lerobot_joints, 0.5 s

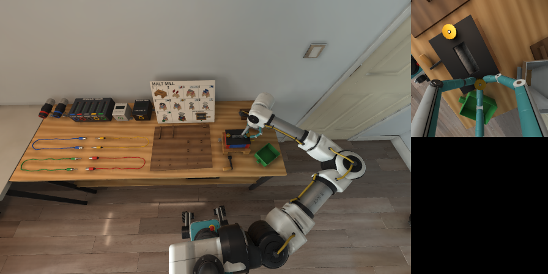R joints 118 61 -103 111 101 -92 114, 568 -330 148, 0 -1 -100, 43 -90 1, 19, tips 0 -15 199, 16 7 199, -13 9 199. Torso joints 252. Base. Camera 153 -19 976, 47 -6 -88, -13 -99 -1
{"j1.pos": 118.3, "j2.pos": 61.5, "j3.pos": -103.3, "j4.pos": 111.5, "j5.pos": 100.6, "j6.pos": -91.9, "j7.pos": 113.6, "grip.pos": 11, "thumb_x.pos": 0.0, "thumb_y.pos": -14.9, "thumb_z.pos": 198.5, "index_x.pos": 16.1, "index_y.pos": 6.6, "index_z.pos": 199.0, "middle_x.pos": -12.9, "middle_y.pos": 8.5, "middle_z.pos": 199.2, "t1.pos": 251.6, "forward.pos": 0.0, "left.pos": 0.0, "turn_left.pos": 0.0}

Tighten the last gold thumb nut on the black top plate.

{"j1.pos": 118.4, "j2.pos": 61.1, "j3.pos": -103.7, "j4.pos": 111.1, "j5.pos": 100.7, "j6.pos": -91.5, "j7.pos": 134.3, "grip.pos": 2, "thumb_x.pos": 0.0, "thumb_y.pos": -1.0, "thumb_z.pos": 194.5, "index_x.pos": -7.4, "index_y.pos": 3.3, "index_z.pos": 191.3, "middle_x.pos": 3.3, "middle_y.pos": -7.7, "middle_z.pos": 191.2, "t1.pos": 252.4, "forward.pos": 0.1, "left.pos": -0.1, "turn_left.pos": 0.0}
